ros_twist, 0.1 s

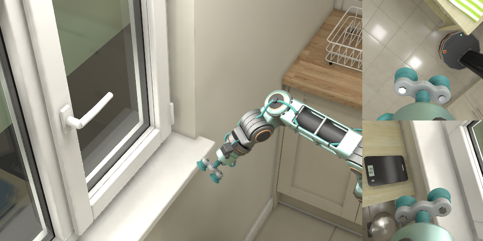R 344 -636 1310, 46 -49 -74, -1 -83 55, 40. L 551 257 1378, 3 -8 -100, -88 -47 1, 40. Camera 1315 -112 2490, -63 -39 -67, -51 86 -2

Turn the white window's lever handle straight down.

right_twist: {linear: {x: 0.007, y: -0.006, z: 0.003}, angular: {x: 0.00, y: 0.00, z: 0.00}}
right_gripper: {position: 0.040}
left_twist: {linear: {x: 0.000, y: 0.000, z: 0.000}, angular: {x: 0.00, y: 0.00, z: 0.00}}
left_gripper: {position: 0.040}
